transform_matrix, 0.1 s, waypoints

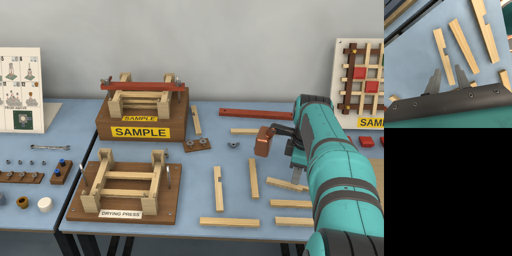R 478 -123 59, 0 1 -100, -90 44 0, 34. Camera -200 213 802, 78 -5 -63, -8 -100 -2
matrix: -0.435 -0.900 0.002 0.478 -0.900 0.435 0.011 -0.123 -0.011 0.003 -1.000 0.059; gripper: 0.034

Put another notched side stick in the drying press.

matrix: -0.426 -0.905 0.002 0.478 -0.905 0.426 0.002 -0.131 -0.002 -0.001 -1.000 0.056
